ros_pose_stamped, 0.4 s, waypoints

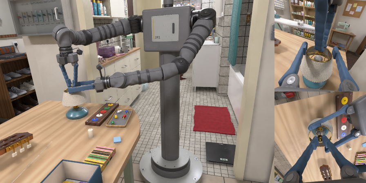R 624 -346 176, 0 0 -100, -13 99 0, 12. L 622 -341 162, 50 -86 -6, -87 -50 0, 91. Camera 1359 396 453, -85 -42 -32, -42 90 -6
right_pose: {position: {x: 0.6238, y: -0.3458, z: 0.1765}, orientation: {x: 0.066, y: -0.998, z: -0.002, w: 0.000}}
right_gripper: {position: 0.0125}
left_pose: {position: {x: 0.6216, y: -0.3415, z: 0.1616}, orientation: {x: 0.631, y: -0.364, z: 0.593, w: 0.342}}
left_gripper: {position: 0.0908}

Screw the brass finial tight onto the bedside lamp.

right_gripper: {position: 0.0236}
left_pose: {position: {x: 0.6216, y: -0.3414, z: 0.1568}, orientation: {x: 0.634, y: -0.366, z: 0.591, w: 0.340}}
left_gripper: {position: 0.0887}
